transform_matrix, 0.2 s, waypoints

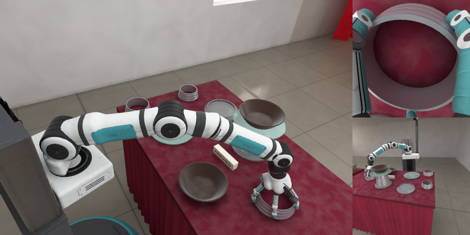R 623 -535 38, 14 -13 -98, -17 97 -16, 152, tips 0 -83 148, 78 -26 148, 50 67 147, -49 68 147, -82 -27 148. Base. Camera -136 -689 945, 56 54 -63, 72 -69 5
matrix: -0.975 -0.170 0.143 0.623 -0.189 0.973 -0.134 -0.535 -0.117 -0.158 -0.981 0.038; gripper: 0.152; thumb: 0.000 -0.083 0.148; index: 0.078 -0.026 0.148; middle: 0.050 0.067 0.147; ring: -0.049 0.068 0.147; little: -0.082 -0.027 0.148
base: 0.000 0.000 0.000

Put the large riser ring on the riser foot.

matrix: -0.975 -0.165 0.148 0.623 -0.185 0.973 -0.139 -0.530 -0.121 -0.163 -0.979 0.066; gripper: 0.137; thumb: 0.000 -0.046 0.151; index: 0.024 -0.005 0.145; middle: 0.013 0.020 0.144; ring: -0.013 0.018 0.143; little: -0.026 -0.007 0.149
